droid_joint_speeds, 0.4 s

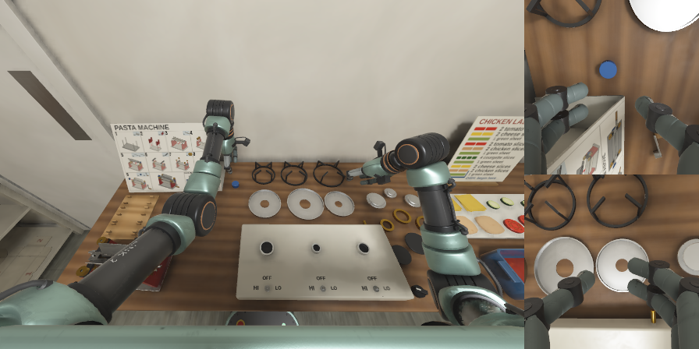R joints 18 35 118 42 -105 110, 525 -330 193, 41 10 -91, 0 -99 -11, 31, tips 0 -25 145, 12 23 146, -12 23 146. L joints 52 -13 60 -8 -112 4, 636 126 148, 0 0 -100, -100 6 0, 45, tips 0 32 146, 12 -31 147, -12 -31 147. Torso joints 773. Base. Head 0 49. Camera 129 0 671, 66 0 -76, 0 -100 0

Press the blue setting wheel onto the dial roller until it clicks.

[-0.01, 0.01, 0.02, 0.01, 0.00, 0.01, 0.75, 0.000, 0.000, 0.000, 0.000, 0.000, 0.000, 0.000, 0.000, 0.000, -0.08, 0.02, -0.24, 0.01, 0.32, 0.00, 0.64, 0.000, 0.000, 0.000, 0.000, 0.000, 0.000, 0.000, 0.000, 0.000, 0.000, 0.001, 0.000, 0.000, 0.00, 0.00]
